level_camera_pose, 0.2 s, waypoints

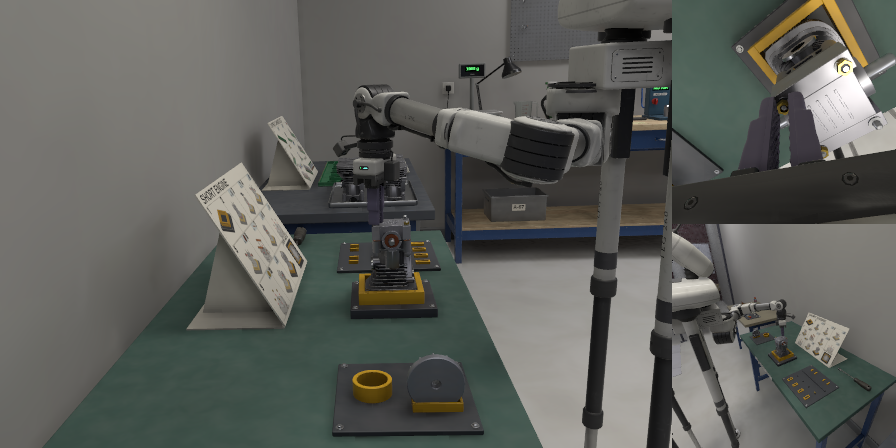R 67 280 1199, -2 100 0, 44 1 90, 9. Base. Camera 1290, -1 23 97, 100 4 0
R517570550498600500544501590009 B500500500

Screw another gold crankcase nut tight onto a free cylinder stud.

R517570550499600500562500579016
